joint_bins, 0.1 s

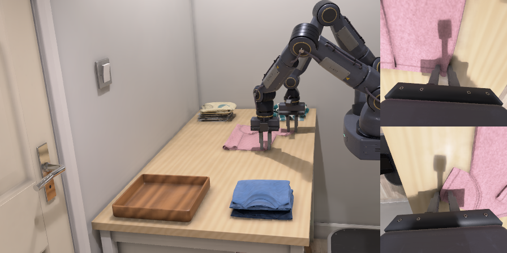R joints -44 50 -37 116 20 27 -92, 393 -110 14, 0 0 -100, 100 0 0, 21. L joints 1 50 15 98 -46 46 -44, 484 124 14, 1 1 -100, -100 -1 -1, 19. Torso joints 481. Base. Camera 257 1844 634, 29 -91 -28, -96 -28 -8

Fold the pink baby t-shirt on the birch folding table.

128 128 128 127 128 129 128 34 128 128 128 128 128 128 128 37 128 128 128 128
